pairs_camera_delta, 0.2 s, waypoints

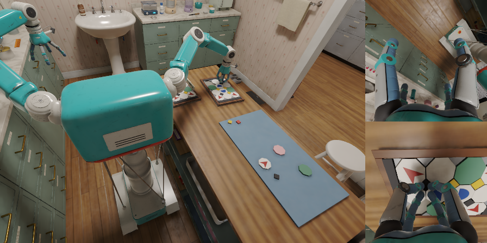R 291 -304 1286, -6 68 73, -44 63 -63, 14, tips 0 -14 123, 14 0 122, 0 13 122, -14 0 123. L -722 -352 936, -6 68 73, 91 -26 31, 126, tips 0 73 123, 73 0 123, 0 -73 123, -73 0 123. Base. Camera 768, 6 -67 -74

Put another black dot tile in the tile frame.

R: position x=+0 y=-4 z=-4 rotation rx=+0.2 ry=+0.5 rz=+0.6 grip=+13 thumb thumb_x=+0 thumb_y=-6 thumb_z=+0 index index_x=+6 index_y=+0 index_z=+1 middle middle_x=+0 middle_y=+7 middle_z=+1 ring ring_x=-6 ring_y=+0 ring_z=+0 | L: position x=+0 y=+0 z=+0 | base forward=+1 left=+0 turn_left=+0.0
